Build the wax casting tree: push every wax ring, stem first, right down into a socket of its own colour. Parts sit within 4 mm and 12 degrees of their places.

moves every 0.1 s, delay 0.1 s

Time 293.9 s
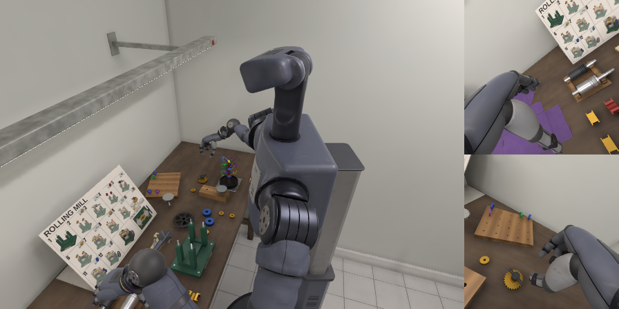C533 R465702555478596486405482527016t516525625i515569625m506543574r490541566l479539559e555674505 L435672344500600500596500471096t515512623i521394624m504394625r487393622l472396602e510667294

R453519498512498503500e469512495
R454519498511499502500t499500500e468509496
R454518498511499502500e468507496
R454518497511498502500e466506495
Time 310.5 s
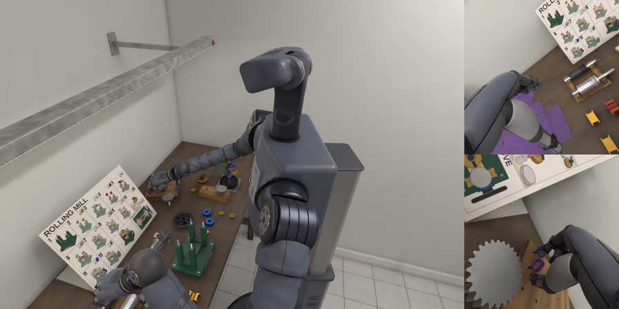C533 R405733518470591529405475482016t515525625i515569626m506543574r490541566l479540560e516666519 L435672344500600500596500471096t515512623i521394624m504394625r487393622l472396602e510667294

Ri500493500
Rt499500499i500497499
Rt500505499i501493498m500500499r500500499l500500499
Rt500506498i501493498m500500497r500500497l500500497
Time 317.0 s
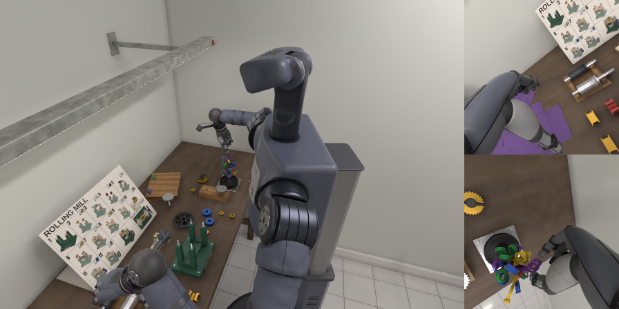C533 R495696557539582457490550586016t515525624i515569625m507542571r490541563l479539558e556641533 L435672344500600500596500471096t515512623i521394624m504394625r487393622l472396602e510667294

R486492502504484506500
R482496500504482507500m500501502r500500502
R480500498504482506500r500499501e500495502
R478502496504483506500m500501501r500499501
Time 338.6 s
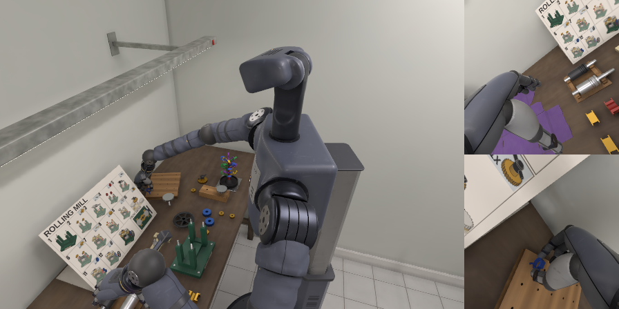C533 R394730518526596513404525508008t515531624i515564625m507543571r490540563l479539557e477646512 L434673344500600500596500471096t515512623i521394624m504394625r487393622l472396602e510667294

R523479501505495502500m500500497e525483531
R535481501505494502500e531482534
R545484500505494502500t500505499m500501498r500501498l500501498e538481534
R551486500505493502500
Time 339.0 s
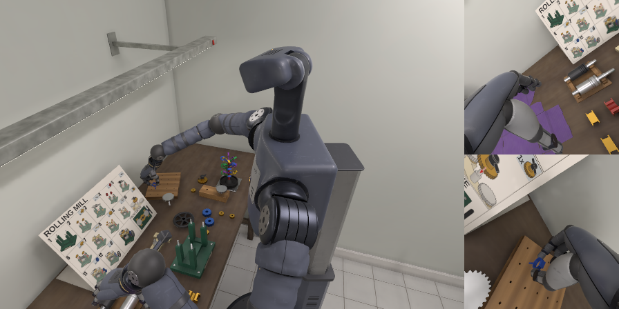C533 R405721519521595522402521502008t515532624i515565625m507544568r490540561l479540555e488639525 L434673344500600500596500471096t515512623i521394624m504394625r487393622l472396602e510667294

R552486500505493502500
R553488499505493501500
R554489499506493501500
R554490499506492502500
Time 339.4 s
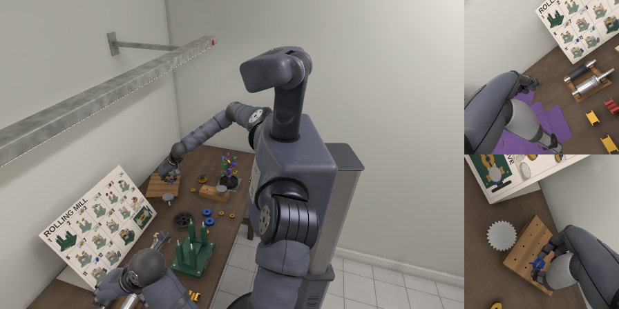C533 R428715519515593533402518494008t515531624i515564625m507545567r490541559l479541553e506630537 L435672344500600500596500471096t515512623i521394624m504394625r487393622l472396602e510667294

R553492500506492502500
R554493500507492502500
R554494500507491503500
R554495501507491503500
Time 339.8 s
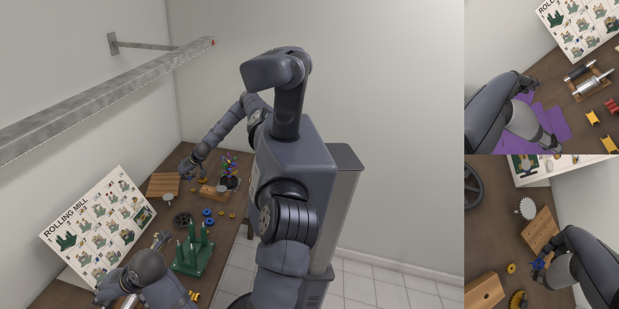C533 R451711519507590544403515483008t515531624i515564625m507545567r490541559l479541553e522618543 L435672344500600500596500471096t515512623i521394624m504394625r487393622l472396602e510667294

R554496502508491502500
R553497502508490503500
R551498503508490503500
R549500505509489503500
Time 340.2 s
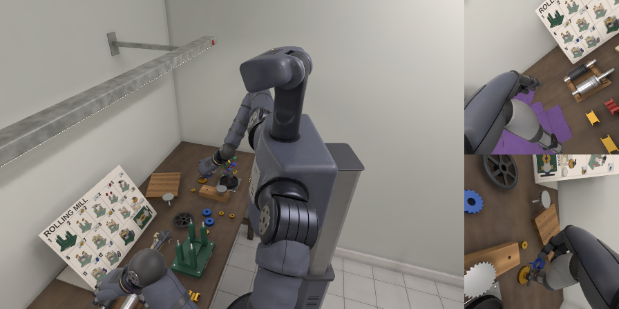C533 R475710520496584554405514471008t515531624i515564625m507545567r490541559l479541553e531605544 L435672344500600500596500471096t515512623i521394624m504394625r487393622l472396602e510667294

R546501507509489504500e509490498
R544502508510489504500
R541503511510488504500
R539505515510487504500
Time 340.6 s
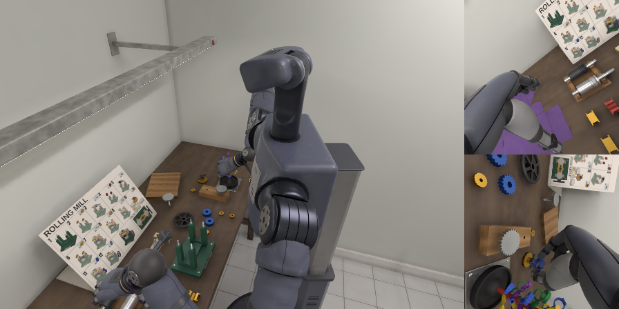C533 R494710524482575564410514458008t515531624i515564625m507545567r490541559l479541553e535600543 L435672344500600500596500471096t515512623i521394624m504394625r487393622l472396602e510667294

R533506520511487504500
R525507525511487504500t501506499m500500499r500501500
R516508525510488504500
R506508521509489504500
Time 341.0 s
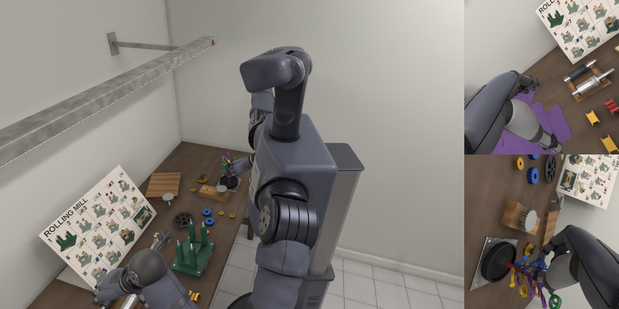C533 R507712533464563569419516443008t515531624i515564625m507545566r490541559l479541553e534602543 L435672344500600500596500471096t515512623i521394624m504394625r487393622l472396602e510667294

R501507513506493502500
R499503505503497501500
R499500501
hold
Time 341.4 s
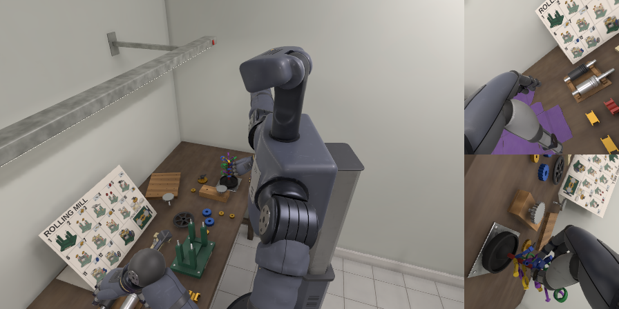C533 R507714538456556570424518437008t515531625i515565625m507545566r490542559l479541553e533606544 L435672345500600500596500471096t515512623i521394624m504394625r487393622l472396602e510667294

hold
R500502504501494499500
R500503507502489499500
R498504506501492499500
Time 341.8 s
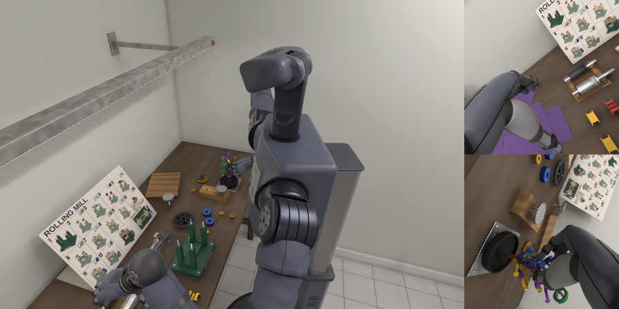C533 R507714539452556568428519433008t515531625i515565625m507545566r490542559l479541553e533605544 L435673344500600500596500471096t515512623i521394624m504394625r487393622l472396602e510667294

R497504504
R496504503
R496505503
R496505503
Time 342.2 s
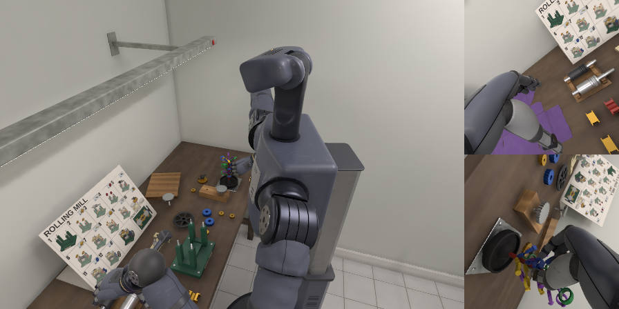C533 R505716541449556566431520430008t515531625i515565625m507545566r490542559l479541553e533606544 L435672344500600500596500471096t515512623i521394624m504394625r487393622l472396602e510667294

R497504503
hold
R500501500
hold
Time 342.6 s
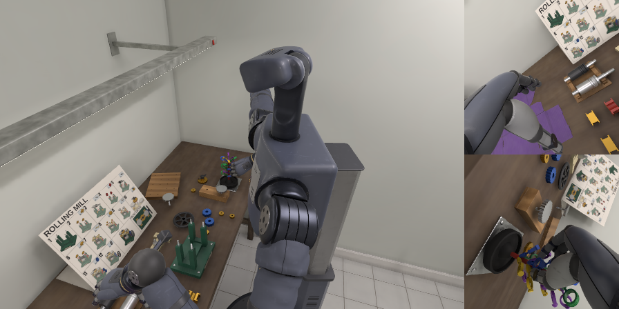C533 R504718542450556566431520430008t515531625i515564625m507545566r490542559l479541553e533607544 L435672344500600500596500471096t515512623i521394624m504394625r487393622l472396602e510667294

hold
Rt501505499i500496500
Rt500502500i500499500
Rt500499500i500501500
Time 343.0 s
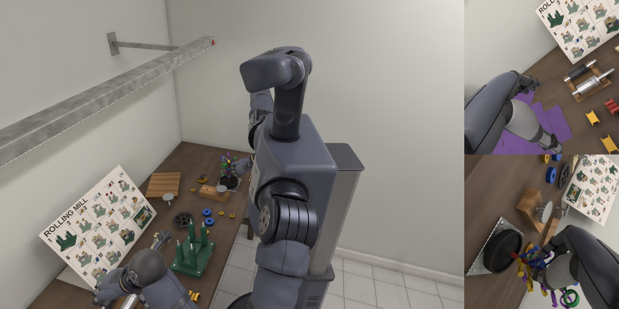C533 R505718542450556566431520430008t516532625i515565626m507544566r490542559l479541553e533607544 L435672344500600500596500471096t515512623i521394624m504394625r487393622l472396602e510667294

Rt500497500i500502500
Rt500496500i500503500
hold
Rt500496500m500500502r500500502l500500502
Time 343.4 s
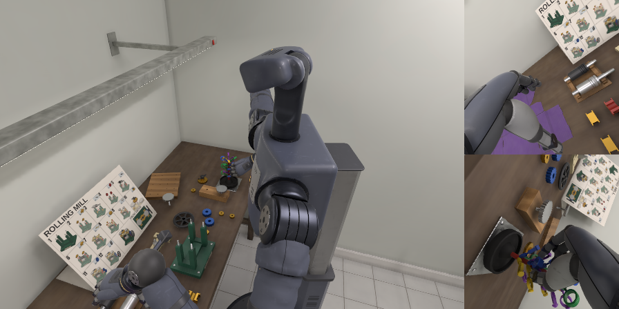C533 R505718542450556566431520430013t515528625i515568626m507544566r490542559l479541553e533607544 L435673344500600500596500471096t515512623i521394624m504394625r487393622l472396602e510667294

Ri500499500m500499505r500500503l500500503
Ri500499500m500500506r500500503
Rm500500502r499500503
R500499499i500501500m499500502l500500502
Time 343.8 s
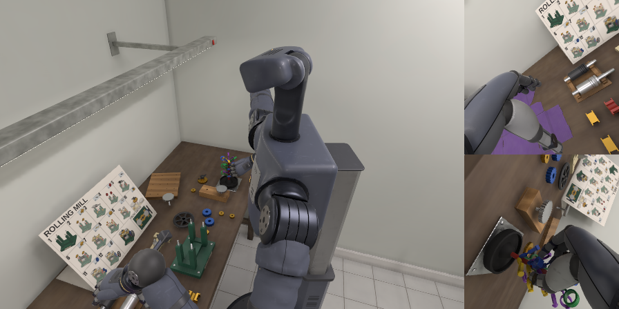C533 R505718542450556566431520430016t515525625i515568626m507544571r490542562l478541556e533607544 L435672344500600500596500471096t515512623i521394624m504394625r487393622l472396602e510667294

R503496496m499500502r500500502
R507492491m500499503r500500502
R511487488m500500502l500499501
R512482486r500499501
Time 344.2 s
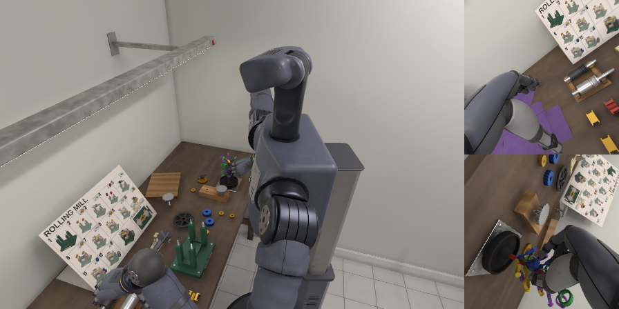C533 R506715539450556566431520430016t515525625i515569626m506543573r490541565l478541558e533606544 L435672345500600500596500471096t515512623i521394624m504394625r487393622l472396602e510667294

R512478487r500499501
R511477488l501499501
R509476489
R507476490
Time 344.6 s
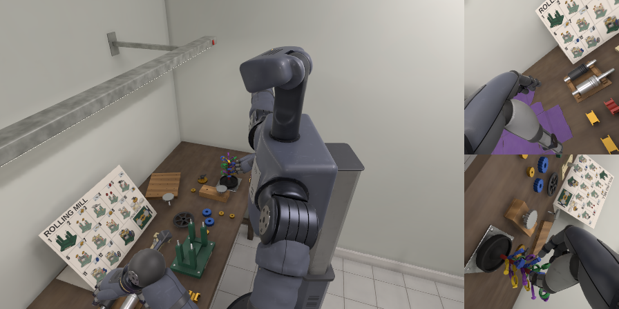C533 R511706533450556566431520430016t515525625i515569626m506544574r490540566l478540559e534599543 L435672344500600500596500471096t515512623i521394624m504394625r487393622l472396602e510667294

R505478492
R503482494
R501489496
hold
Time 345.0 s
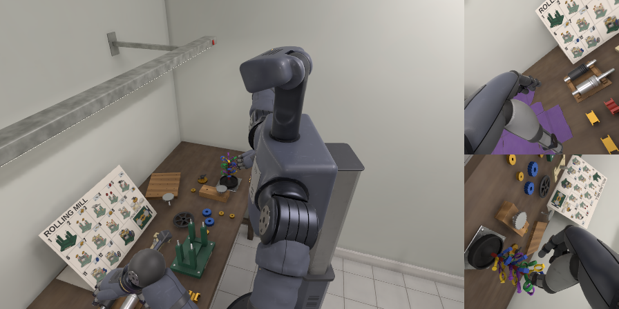C533 R513697530450556566431520430016t515525625i515569626m506544574r490540566l479539559e535591542 L435672344500600500596500471096t515512623i521394624m504394625r487393622l472396602e510667294

hold
hold
hold
hold
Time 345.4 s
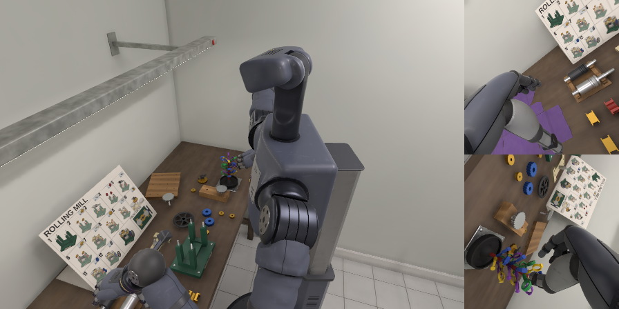C533 R513697530450556566431520430016t515525625i515569626m506544574r490540566l479539559e535590541 L435672344500600500596500471096t515512623i521394624m504394625r487393622l472396602e510667294

R500500500
hold
hold
hold
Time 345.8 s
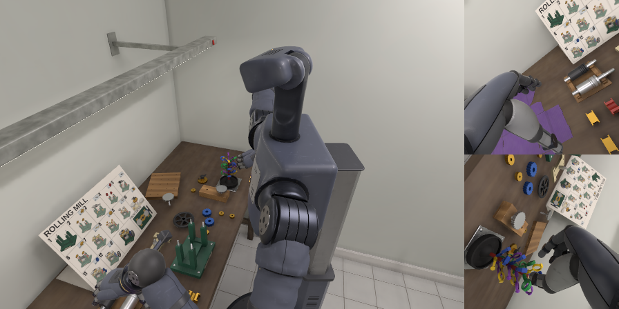C533 R513697530450556566431520430016t515525625i515569626m506544574r490540566l479539559e535590541 L435672344500600500596500471096t515512623i521394624m504394625r487393622l472396602e510667294

hold
hold
hold
hold
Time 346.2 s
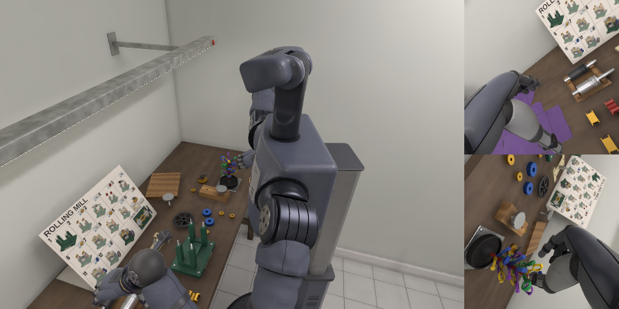C533 R513697530450556566431520430016t515525625i515569626m506544574r490540566l479539559e535590541 L435672344500600500596500471096t515512623i521394624m504394625r487393622l472396602e510667294

done
